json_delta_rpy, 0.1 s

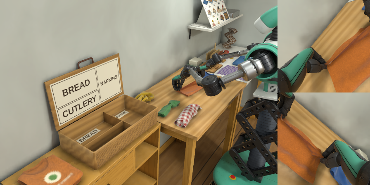R 524 -112 833, 2 2 -100, 100 0 2, 0, tips 12 40 124, 17 51 126, 5 46 123, -12 47 122, -28 49 109. L 580 111 830, 0 0 -100, -93 36 0, 0, tips 13 -43 125, 17 -53 126, 3 -47 126, -13 -47 121, -27 -49 109. Base. Camera -218 1688 1712, 53 -71 -46, -80 -59 0

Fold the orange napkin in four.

{"right": {"position": {"x": 1.1, "y": -0.6, "z": -0.7}, "grip": 0.01, "thumb": {"thumb_x": -1.0, "thumb_y": -13.5, "thumb_z": 4.0}, "index": {"index_x": 0.5, "index_y": 11.8, "index_z": 3.1}, "middle": {"middle_x": -0.5, "middle_y": 8.0, "middle_z": 1.5}, "ring": {"ring_x": 0.0, "ring_y": 6.1, "ring_z": 0.0}, "little": {"little_x": -0.5, "little_y": 8.0, "little_z": 0.5}}, "left": {"position": {"x": 0.8, "y": -0.2, "z": -0.7}, "thumb": {"thumb_x": -0.9, "thumb_y": 15.4, "thumb_z": 4.0}, "index": {"index_x": 0.6, "index_y": -12.0, "index_z": 2.6}, "middle": {"middle_x": -0.5, "middle_y": -7.8, "middle_z": 0.9}, "ring": {"ring_x": -0.5, "ring_y": -8.7, "ring_z": 0.7}, "little": {"little_x": -0.6, "little_y": -8.1, "little_z": 0.5}}}
